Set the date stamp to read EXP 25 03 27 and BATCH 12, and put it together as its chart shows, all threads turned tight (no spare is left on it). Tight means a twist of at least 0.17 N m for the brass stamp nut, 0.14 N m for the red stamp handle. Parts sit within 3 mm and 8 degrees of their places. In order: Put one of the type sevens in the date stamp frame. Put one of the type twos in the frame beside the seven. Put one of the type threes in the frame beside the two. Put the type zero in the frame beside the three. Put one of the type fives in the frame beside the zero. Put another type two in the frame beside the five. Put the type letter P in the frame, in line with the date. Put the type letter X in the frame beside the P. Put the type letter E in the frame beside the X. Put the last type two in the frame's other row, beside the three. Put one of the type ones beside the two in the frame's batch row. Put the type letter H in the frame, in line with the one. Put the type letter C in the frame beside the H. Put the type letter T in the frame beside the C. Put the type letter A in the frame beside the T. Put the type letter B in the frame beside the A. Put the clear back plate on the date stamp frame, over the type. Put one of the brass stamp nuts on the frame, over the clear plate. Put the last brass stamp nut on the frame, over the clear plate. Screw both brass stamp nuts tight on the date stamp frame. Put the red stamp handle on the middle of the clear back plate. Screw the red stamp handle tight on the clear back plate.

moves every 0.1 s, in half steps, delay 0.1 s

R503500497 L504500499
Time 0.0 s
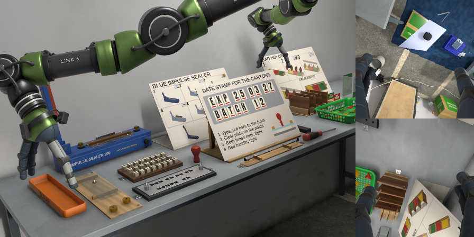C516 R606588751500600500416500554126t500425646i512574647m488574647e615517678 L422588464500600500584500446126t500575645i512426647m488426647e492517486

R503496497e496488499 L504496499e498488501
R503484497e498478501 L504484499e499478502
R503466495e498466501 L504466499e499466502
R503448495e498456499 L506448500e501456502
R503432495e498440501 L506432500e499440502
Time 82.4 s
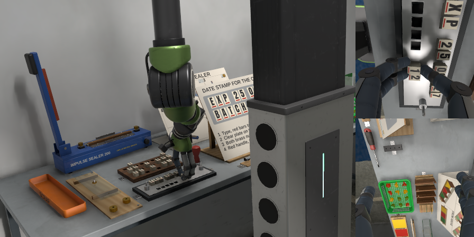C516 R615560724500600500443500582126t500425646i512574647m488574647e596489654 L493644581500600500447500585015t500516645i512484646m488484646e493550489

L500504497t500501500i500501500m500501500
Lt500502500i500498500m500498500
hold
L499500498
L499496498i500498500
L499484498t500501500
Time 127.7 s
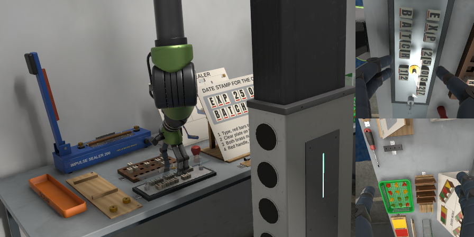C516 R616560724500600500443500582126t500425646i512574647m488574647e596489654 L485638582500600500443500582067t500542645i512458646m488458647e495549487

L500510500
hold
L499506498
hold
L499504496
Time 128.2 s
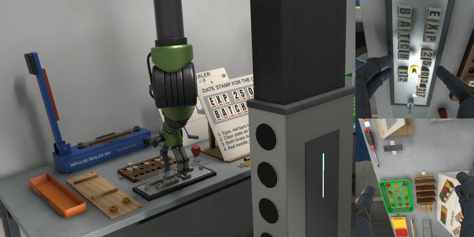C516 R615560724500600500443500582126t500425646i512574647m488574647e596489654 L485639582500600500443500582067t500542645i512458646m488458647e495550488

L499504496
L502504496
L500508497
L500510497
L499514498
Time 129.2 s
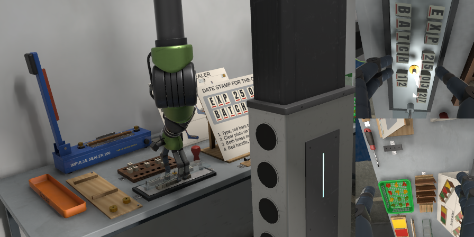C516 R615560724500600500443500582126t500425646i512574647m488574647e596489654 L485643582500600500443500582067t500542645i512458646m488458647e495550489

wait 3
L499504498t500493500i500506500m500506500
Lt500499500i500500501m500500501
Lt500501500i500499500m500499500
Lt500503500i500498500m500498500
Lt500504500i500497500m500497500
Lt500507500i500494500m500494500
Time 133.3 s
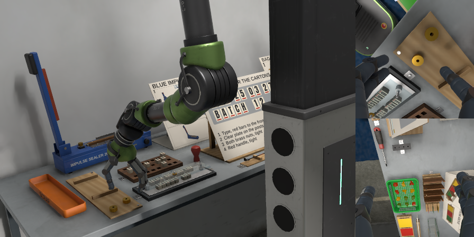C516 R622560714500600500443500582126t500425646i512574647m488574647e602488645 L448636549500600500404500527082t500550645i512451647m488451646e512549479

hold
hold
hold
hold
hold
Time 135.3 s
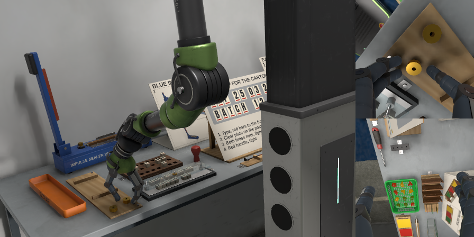C516 R621560716500600500443500582126t500425646i512574647m488574647e601488646 L447646549500600500404500527039t500528645i512472647m488473646e509550483

Lt500497500i500503500m500502500
Lt500493498i500506499m500505499
Lt500499500i500501500m500500501
Lt500499501i500503500m500502501
Lt500498502i500504501m500503501
Lt500497501m500505500
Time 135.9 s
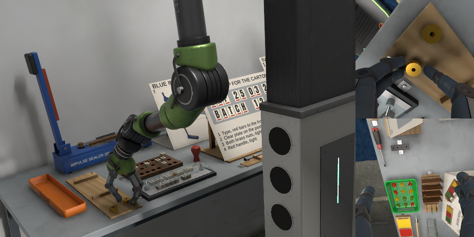C516 R621560716500600500443500582126t500425646i512574647m488574647e601488646 L447646549500600500404500527030t500523645i512477646m488476647e509550483

L499504498t500495500i500505500m500505500
Lt500494500i500506500m500505500
Lt500495500i500506500m500505500
Lt500500499i500501500m500505500
Lt500498499i500503499m500501499
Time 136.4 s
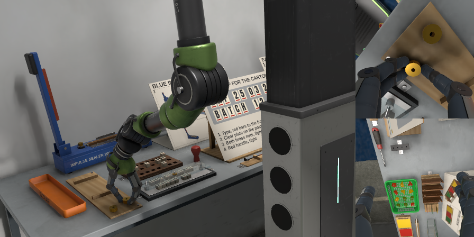C516 R621560716500600500443500582126t500425646i512574647m488574647e601488646 L447646549500600500404500527018t500518646i512482647m488482647e509550483

Lt500494498i500505498m500503499
Lt500490497i500507498m500504498
L500498497m500505498
L500478497500496500500
L504456499500488500500i500507497
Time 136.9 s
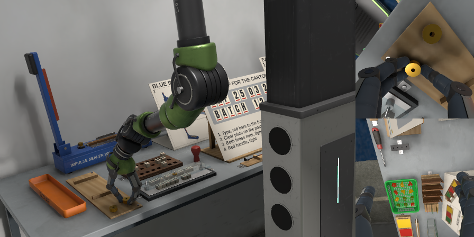C516 R621560716500600500443500582126t500425646i512574647m488574647e601488646 L447646549500600500404500527016t500516645i512483647m488483646e509550483

L519432511500458500500t500494498i500507498m500504499
L537422524500428500500
L561430546500400500500i500507498
L579450562500386500500t500493497i500508497m500506498
L593472574500380500500t500492497
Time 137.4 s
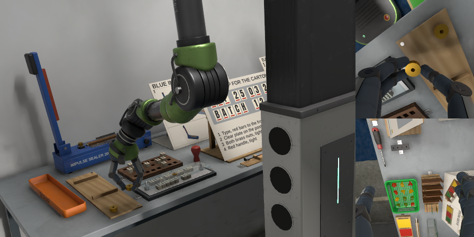C516 R621560716500600500443500582126t500425646i512574647m488574647e601488646 L451635552500600500400500499016t500516645i512483647m488483647e508549481

L600486579500378500500i500509497
L604494581499378498500m500506498
L606498580500378497500
L606498577509380495500
L606498577521384494500
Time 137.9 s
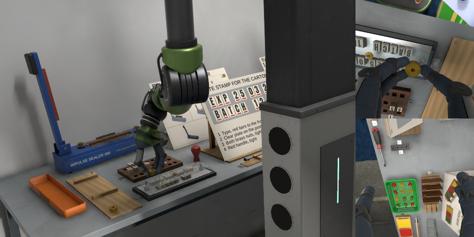C516 R621561716500600500443500582126t500425646i512574647m488574647e601488646 L470632567500600502431501428016t500516645i512483647m488483646e500551498

L606500574525380490500
L605500576524376489500
L606502577509372485500
L606500580493372485500
L604504581479376483500
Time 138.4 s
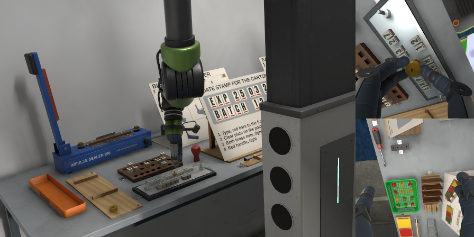C516 R621560716500600500443500582126t500425646i512574647m488574647e601489646 L489632582497599515502515401016t500516645i512483647m488483646e499549509

L599506578475386484500
L581514561477408487500
R499498493 L558520541485434491500
L534518521493460495500
hold
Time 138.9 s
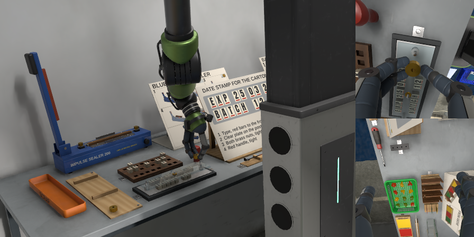C516 R621561716500600500443500582126t500425646i512574647m488574647e601489646 L507634596499600501565501424016t500516645i512483647m488483646e499544529

hold
L502504499502496499500
L500502500
hold
hold
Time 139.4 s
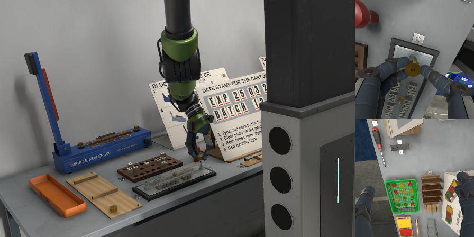C516 R621560716500600500443500582126t500425646i512574647m488574647e601489645 L509635597500600500572500431016t500516645i512483647m488483646e499543531

L499506498
L499510498
L500514500
L500516500
L499518498
L499518498
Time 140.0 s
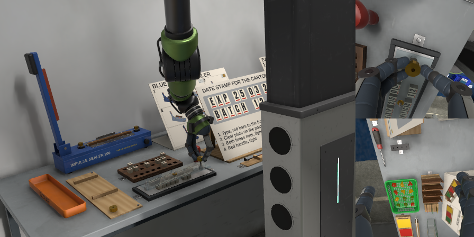C516 R621560716500600500443500582126t500425646i512574647m488574647e601489645 L509637598500600500572500431016t500516645i512483647m488483646e499543532

Lt500493498
L500508497t500495499i500507498m500504499
hold
Li500506498
hold
hold
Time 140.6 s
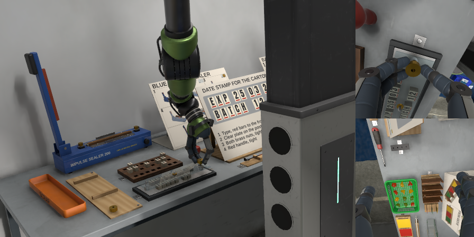C516 R621560716500600500443500582126t500425646i512574647m488574647e601489645 L509639598500600500572500431016t500517646i512484647m488483646e499542533

R512518486500488500500t500506500i500494500m500494500 Lt500496499i500504499m500503499
R523540477497478500500t500512500i500488500m500488500 Lt500499500i500501500m500501500
R536568464496470498500t500511500i500489500m500489500 Lt500501500i500499500m500499500
R543588454493470495500t500511499i500490499m500490499 Lt500502500i500498500m500497500
R544600440497476492500t500511500i500489500m500489500 Lt500504500i500497500m500496500
R545602427500484490500t500511500i500489500m500489500 Lt500506500i500495500m500495500
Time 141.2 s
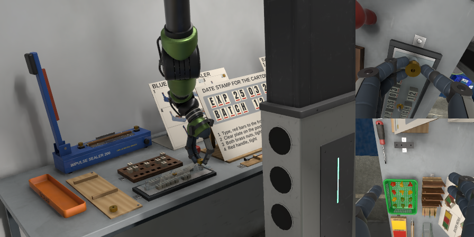C516 R625568712501600498433502574104t500439646i512560647m488560647e602497642 L509639598500600500572500431019t500518646i512482647m488482647e499542533

R541598412505488491500t500512500i500488500m500488500 Lt500507500i500493500m500493500
R535590399511490494500t500511500i500489500m500489500 L498498497m500495500
R525580386516492500500t500511500i500489500m500489500 L498482497500498500500
R517570375518494506500t500511500i500488500m500488500 L493464491500488500500
R500558370517492512500t500512500i500488500m500488500 L465460469500458500500
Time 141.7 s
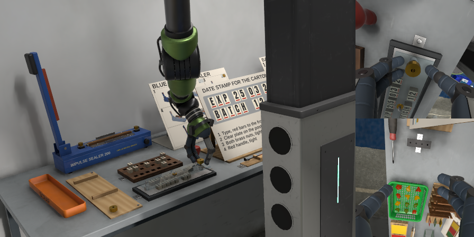C516 R633587697505600501426503568070t500456646i512543647m488543647e603523623 L509638598500600500572500431034t500526646i512475647m488475647e499542533

R483550368514488517500t500512500i500488500m500488500 L436468441500426500500
R464546373503480520500t500504499i500497499m500497499 L408482417500398500500
R446544379495472519500t500511497i500491498m500491498 L393490406502382499500
R434546389484464518500t500503500i500498500m500498500 L387496398502374499500
R424548397477456516500t500509498i500493499m500493499 L387500398502372499500
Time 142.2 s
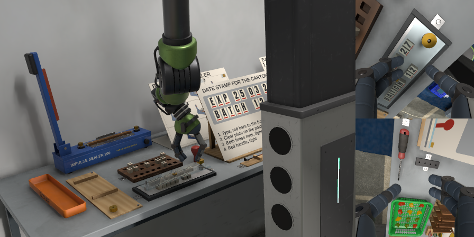C516 R630597674494600508421490560042t500471645i512529646m488529646e600542596 L497633588500600500595500469035t500526646i512474647m488474647e497549513

R418548402471450515500t500498501i500500501m500500501 L387502398500370500500
R415548404469446512500 L388502399500370500500
R412546407466446511500 L386502399500370500500
R409544406466444509500 L387502398500370500500
R408540405468446507500 L384502397498372501500
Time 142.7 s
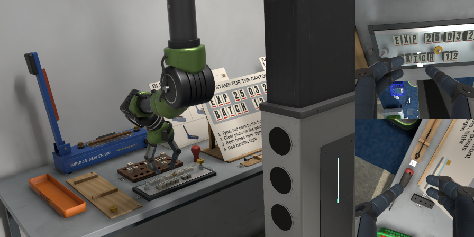C516 R614606655486598487407491535037t500472645i512526647m488526647e594547582 L476632570501600500586499551035t500526646i512474647m488474647e503551490

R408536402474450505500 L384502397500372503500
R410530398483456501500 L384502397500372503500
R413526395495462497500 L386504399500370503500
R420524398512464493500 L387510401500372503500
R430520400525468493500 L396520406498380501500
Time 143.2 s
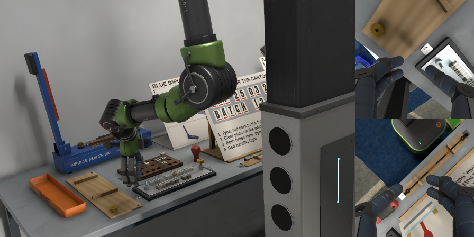C516 R597612636491594468400493504037t500472645i512527647m488527647e590550569 L454632551501600501519499598035t500526646i512474647m488474647e515549484

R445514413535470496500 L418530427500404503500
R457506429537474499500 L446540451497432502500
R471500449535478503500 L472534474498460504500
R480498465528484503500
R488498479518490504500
